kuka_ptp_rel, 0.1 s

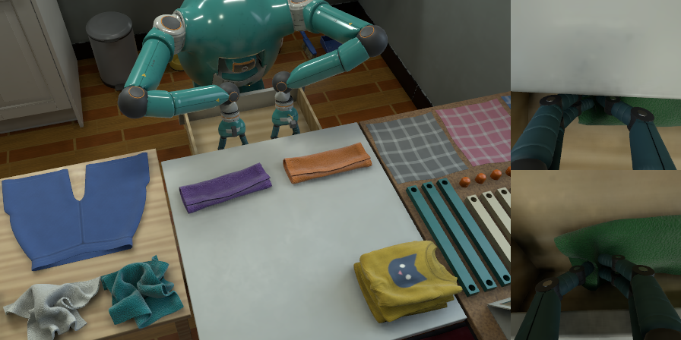R joints 114 58 -90 136 59 -83 19, 428 -97 712, 35 -1 -94, 0 100 -1, 5, tips 0 -11 144, 12 11 145, -12 11 146. L joints 134 53 -111 135 -118 68 28, 424 89 714, 34 0 -94, 0 -100 -1, 1, tips 0 9 143, 12 -9 145, -12 -9 145. Torso joints 304. Base. Camera 1442 -349 1993, -58 19 -79, 28 96 2

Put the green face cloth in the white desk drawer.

R: PTP_REL {A1 -0.10, A2 -0.07, A3 -0.21, A4 0.38, A5 -1.23, A6 -0.41, A7 0.58}
R: GRIP(0.0)
L: PTP_REL {A1 -0.23, A2 0.16, A3 -0.03, A4 0.32, A5 -1.10, A6 0.11, A7 0.69}
L: GRIP(0.0)
